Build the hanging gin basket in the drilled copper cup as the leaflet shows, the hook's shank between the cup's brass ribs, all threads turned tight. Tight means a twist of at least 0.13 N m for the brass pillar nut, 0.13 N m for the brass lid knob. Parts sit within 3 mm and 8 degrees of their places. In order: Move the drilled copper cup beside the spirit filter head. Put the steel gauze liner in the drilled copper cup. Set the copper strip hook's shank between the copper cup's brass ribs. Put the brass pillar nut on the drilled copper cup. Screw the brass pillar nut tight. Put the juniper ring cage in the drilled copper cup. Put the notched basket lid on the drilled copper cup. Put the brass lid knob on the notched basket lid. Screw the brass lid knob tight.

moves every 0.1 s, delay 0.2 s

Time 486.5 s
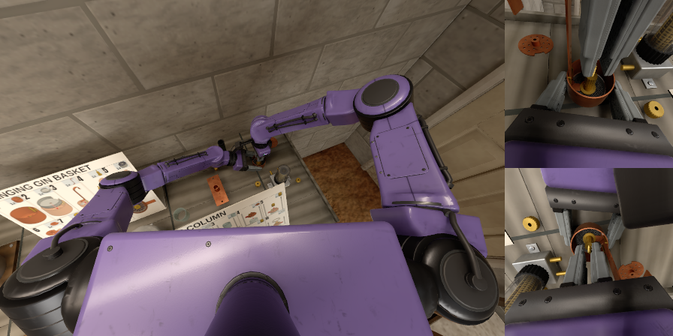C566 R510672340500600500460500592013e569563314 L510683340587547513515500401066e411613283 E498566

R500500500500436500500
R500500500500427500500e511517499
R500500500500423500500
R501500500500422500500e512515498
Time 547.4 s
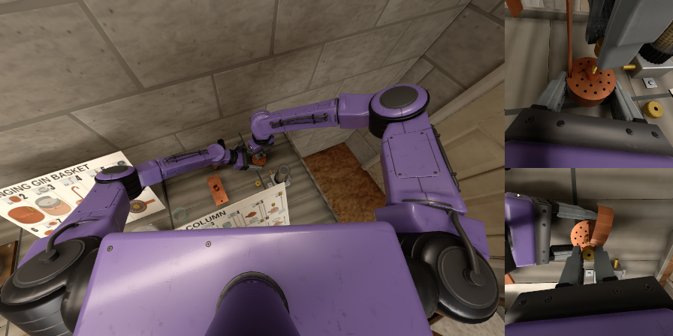C566 R511664339500600500584499555021e578567313 L510682340585552513515500401066e410609286 E498566

R499512502
R499512501
R499510501
R499507501
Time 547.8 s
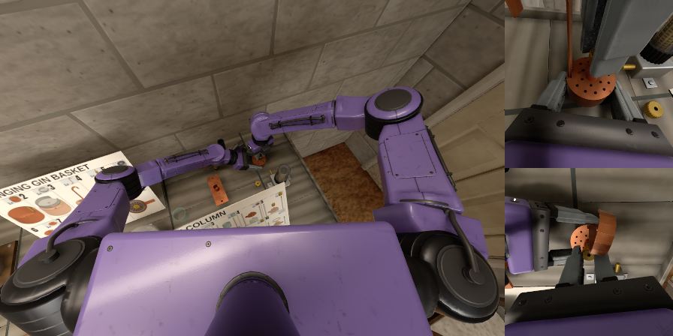C566 R510667340500600500584500555021e577569313 L510682340585552513515500401066e410609286 E498566

R500505500
hold
hold
R500500499
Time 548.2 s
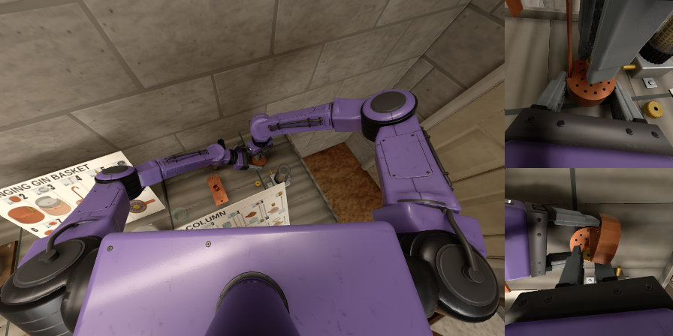C566 R510670340500600500584500555021e576571313 L511682340585552513515500401066e410609286 E498566

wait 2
R500500499500512500508
R500500499500526500500
R500500499500545500500e496494501
R500500499499559500500
R500500499500568501500
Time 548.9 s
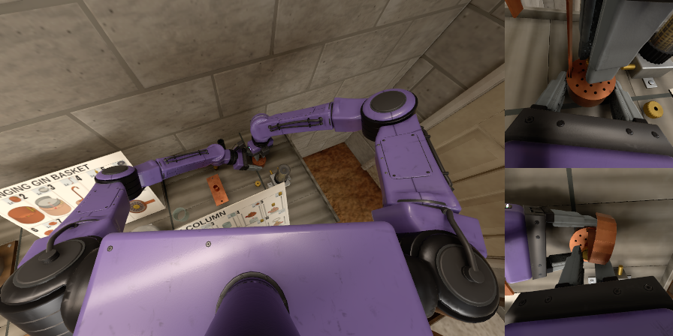C566 R510670340500600500590500543021e575570313 L510682340585552513515500401066e410609286 E498566

R500500499502573502500e493484501
R500500499508573505500
R500500499512573507500e491475500
R499500499512573508500
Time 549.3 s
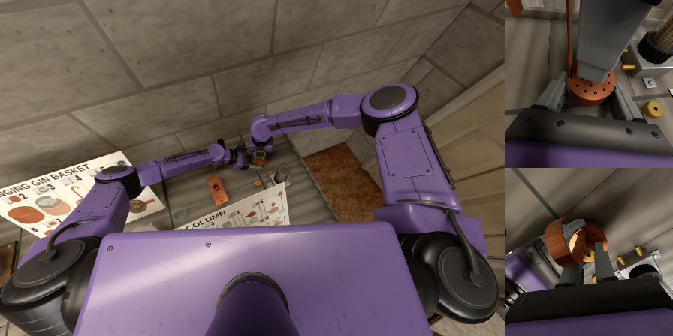C566 R510670340499600501599501485022e574567313 L510681340585552513515500401066e410609286 E498566

R499500499508573510500e491480499
R500499499503574511500
R500499500500574512500e494489499
R500499500498574512500
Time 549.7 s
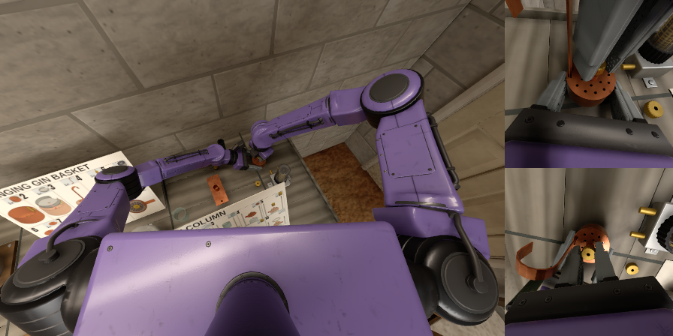C566 R510670340498599514560512421022e571560314 L510682340585552513515500401066e410609286 E498566

R500499500498574512500e493490499
R500499499498575512500
R500499499498575511500e490490499
R500499499498575511500
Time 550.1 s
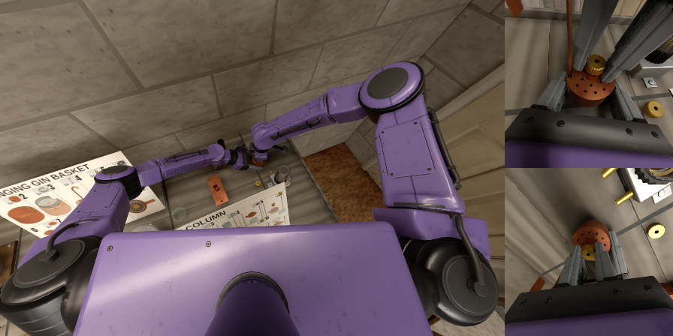C566 R510670340497599515486515402022e568556313 L510681340585552513515500401066e410609286 E498566

R500499499498574511500e488489498
R500499499498574512500
R500500499498574512500e486488497
R500500499498574512500
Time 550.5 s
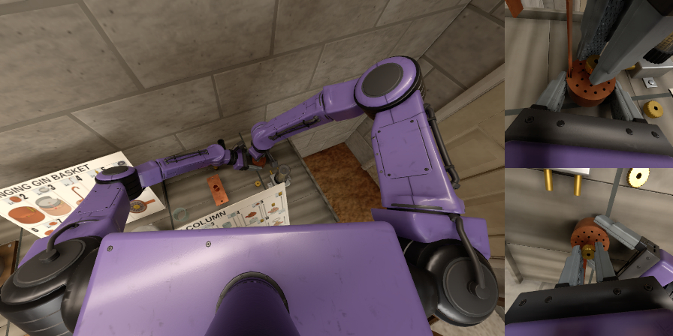C566 R510670340497599516420507441022e564554313 L510682340585552513515500401066e410610285 E498566

R500500499498574512500e482488496
R500499499498574512500
R500499499498575512500e481488495
R500499499498575512500
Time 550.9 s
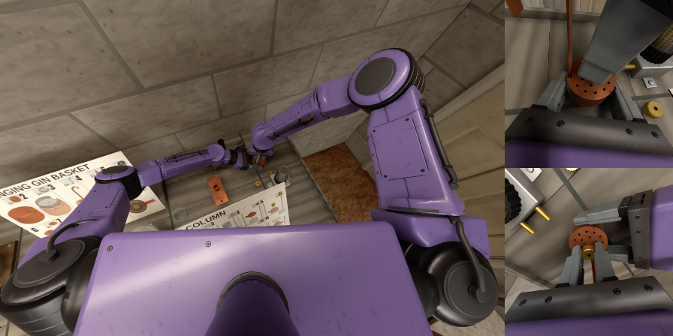C566 R510670340498599516401495514022e559550312 L510682340585552513515500401066e410609286 E498566

R500499500498573512500
R500499500499564511500e469484489
R500499500499553509500
R500499500500535506500
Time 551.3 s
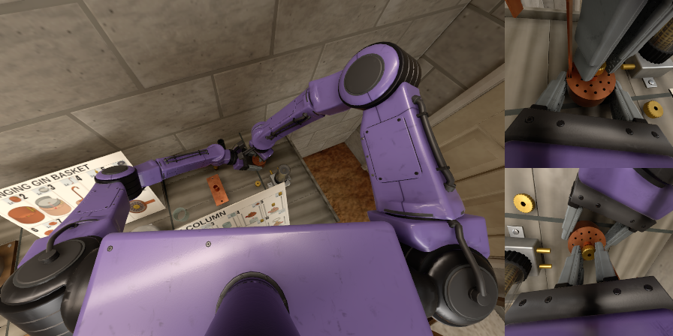C566 R510670340498599515441486580022e553546310 L510682340585552513515500401066e410609286 E498566

hold
R500500500500508501500
hold
hold
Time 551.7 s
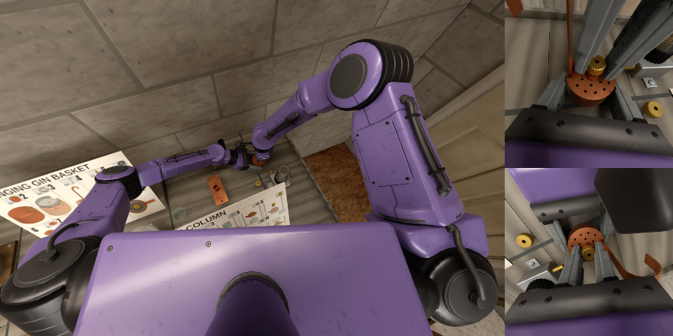C566 R510670340497599516484484597022e546543308 L511682340585552513515500401066e410609286 E498566

hold
R500500500500500500510
R500500500500500500505
R500499500
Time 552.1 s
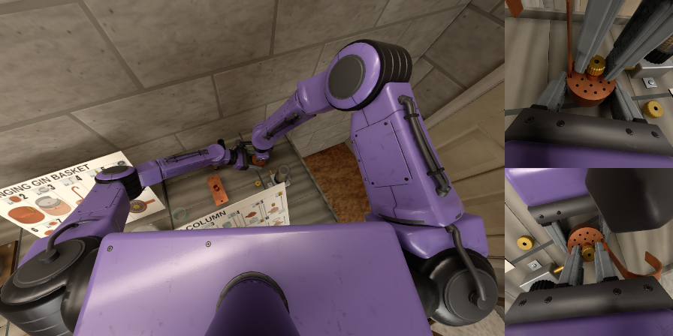C566 R510670340497599515486484598022e546543307 L510682340585552513515500401066e410609286 E498566

R500495499
R500490498500499500500e497490495
R501489496500493499500e496488494
R501491495501484497500e498489495
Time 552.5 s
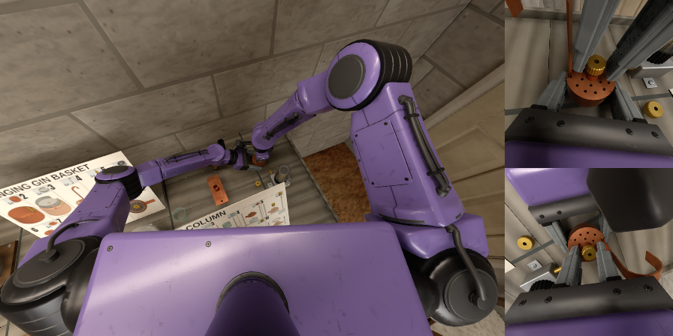C566 R510670340497599515486484598027e546543307 L510682340585552513515500401066e410609286 E498566

R501495495501466494500
R500498498501448492500
R500500499501434490500
R501500500502427489500e530513511
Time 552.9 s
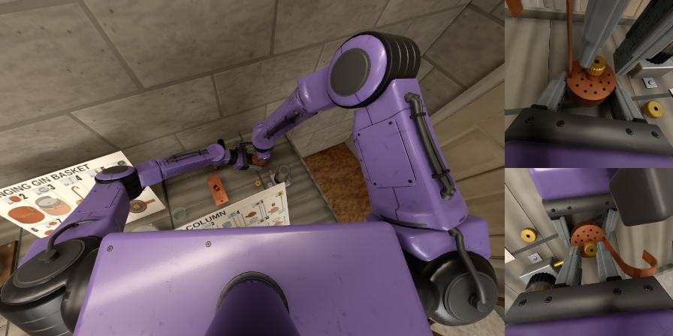C566 R510667339497599516473484595027e545540306 L511682340585552513515500401066e410609286 E498566

R501500500502424488500
R500500500502424488500e530515509
R500500500502423488500
R500500500502424488500e525516507
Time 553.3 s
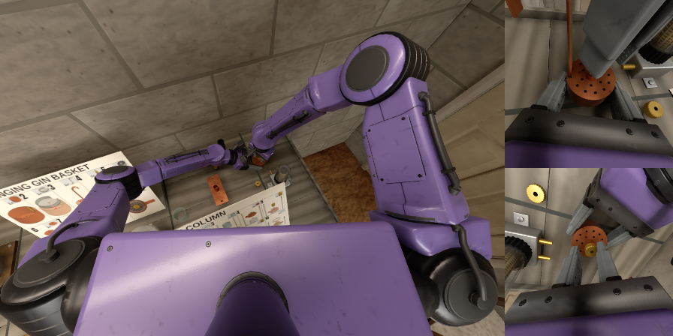C566 R510667339497599515416489553027e553543309 L510682340585552513515500401066e410609285 E498566

R500500500502423488500
R500500500502424488500e520515505
R500500501502424488500
R501500501502424488500e517514503
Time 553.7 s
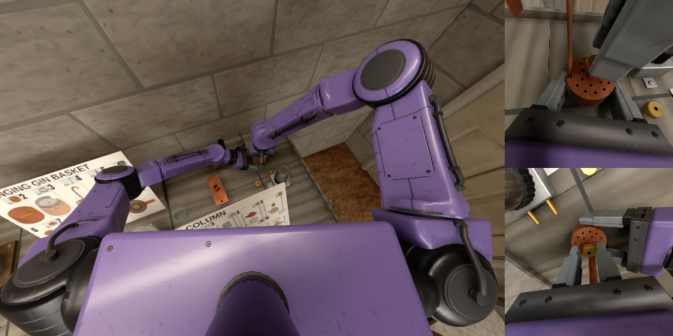C566 R510667338497599515403501476027e561547311 L510682340585552513515500401066e410609285 E498566

R500500500502423488500
R500500500502423488500e515513502
R500500500502423488500
R500500500502423488500e512513502
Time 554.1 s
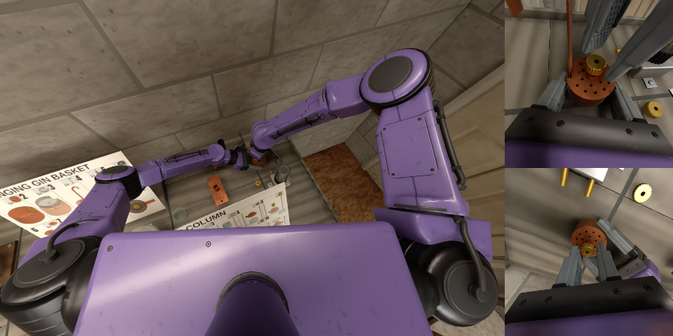C566 R510667339497599515451512414027e566551312 L510682340585552513515500401066e410609286 E498566

R500501500502424488500
R500500500502424488500e510511501
R501501500502424488500
R500500500502423488500e510509500
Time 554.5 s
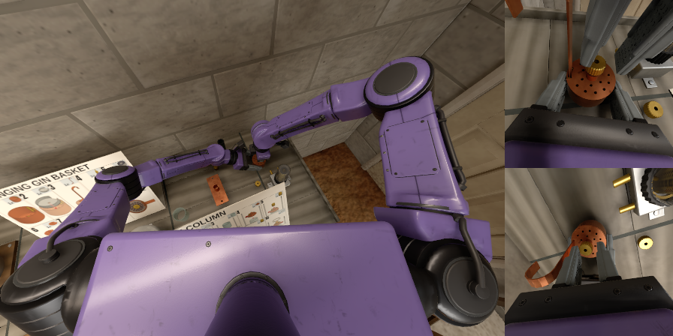C566 R510667339497599515530515406027e570555313 L510682340585552513515500401066e410610285 E498566

R500500499502423488500
R500500500502423489500e509509500
R500499500502423489500
R500500500502423488500e508509500
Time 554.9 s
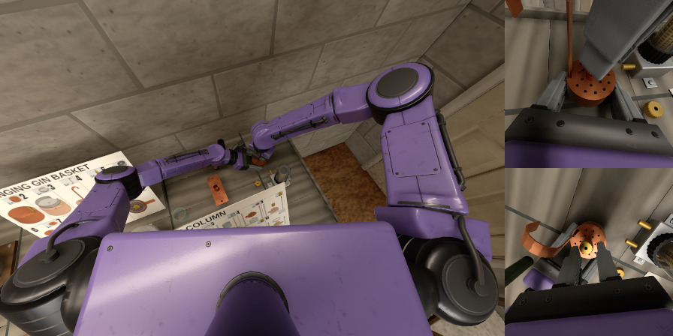C566 R510667339498599515590509457027e572557313 L510682340585552513515500401066e410609286 E498566

R500500500502423488500
R500500500502424488500e506509500
R500500501502424488500
R500501500502426489500e505509500
